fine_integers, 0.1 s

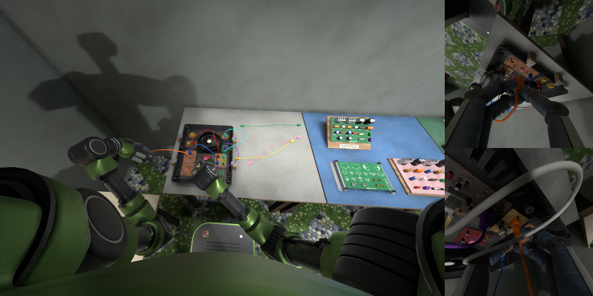R 410 154 58, 22 52 -83, -79 59 15, 0, tips 0 -11 147, 12 10 144, -12 -3 137. L 413 341 198, 18 -53 -83, 85 50 -14, 0, tips 0 9 147, 12 -11 143, -12 1 138. Base. Camera 100 6 802, 52 3 -85, 6 -100 0
41004,15417,5791,-11325,23867,5371,0,0,-1069,14660,1152,1009,14434,-1152,-252,13740,41251,34140,19836,12641,23269,-5541,0,0,942,14661,1151,-1098,14339,-1151,132,13829,0,0,0

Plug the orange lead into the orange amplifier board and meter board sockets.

40970,15308,5524,-11983,23640,5540,0,0,913,13745,1152,-1509,13033,-1152,-523,13586,41272,34148,19819,12638,23270,-5546,0,0,-1157,13589,1152,1173,13123,-1152,516,13607,-4,-10,-4
